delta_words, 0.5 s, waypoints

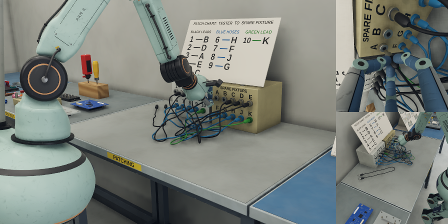R 134 299 1276, 47 55 69, -55 79 -26, 8, tips 0 -10 145, 12 4 145, -12 4 145. Base. Camera 415, -1 26 97, 100 4 0

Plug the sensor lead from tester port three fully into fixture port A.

R right 6 down 2 away 8 close 8t500502499i487498494m513498494 B500500500
